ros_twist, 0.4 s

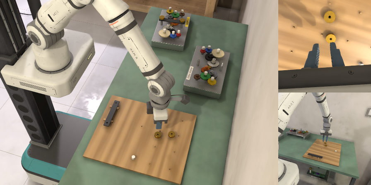R 574 -159 927, 0 1 -100, 35 -94 -1, 22. Base. Camera 714 -822 1893, -20 62 -76, 95 31 0

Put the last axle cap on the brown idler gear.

twist: {linear: {x: -0.086, y: -0.214, z: -0.037}, angular: {x: 0.00, y: 0.00, z: 0.00}}
gripper: {position: 0.022}
cmd_vel: {linear: {x: 0.000, y: 0.000}, angular: {z: 0.000}}
